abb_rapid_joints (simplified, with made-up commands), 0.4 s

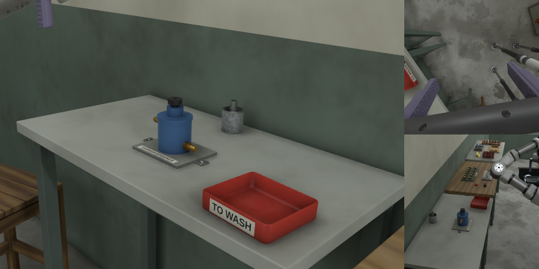R joints -16 109 46 123 51 107 -43, 406 -243 1196, 1 -11 -99, -98 -18 1, 110. Torso joints 640. Camera 435 -712 1241, 36 87 -34, 93 -37 4
MoveAbsJ [-15.6,109.4,45.8,123.4,50.8,106.8,-43.3], v10, fine, tool0;
g_MoveTo 110.0;
Set_torso [640.5];

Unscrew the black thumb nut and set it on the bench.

MoveAbsJ [-31.3,108.3,49.2,121.6,52.3,106.9,-21.3], v300, fine, tool0;
g_MoveTo 50.1;
Set_torso [639.1];
